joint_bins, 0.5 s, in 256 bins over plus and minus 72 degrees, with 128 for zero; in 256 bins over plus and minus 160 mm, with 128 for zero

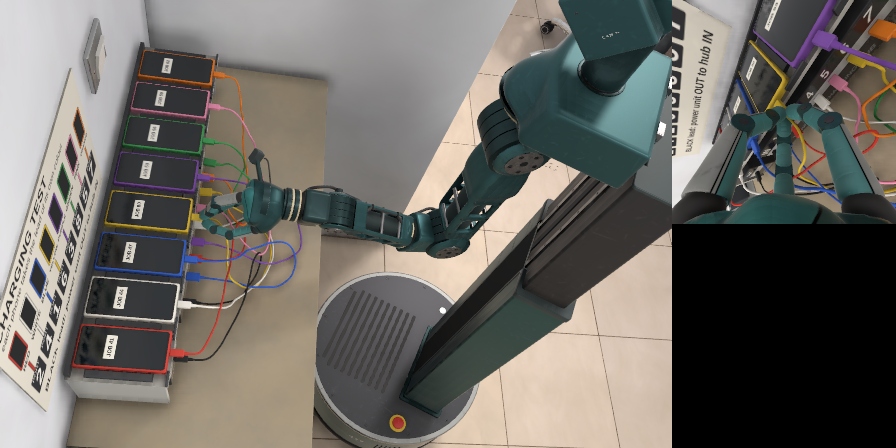R joints -32 -5 124 -21 -23 -161, 507 223 139, 77 34 -54, -50 -21 -84, 2, tips 0 -6 153, 10 6 153, -9 5 154. Torso joints 663. Base. Camera 205 733 1228, 7 -49 -87, -89 -41 17

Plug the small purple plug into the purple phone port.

128 130 125 125 129 130 1 128 132 125 120 123 124 136 123 125 128 128 128 128
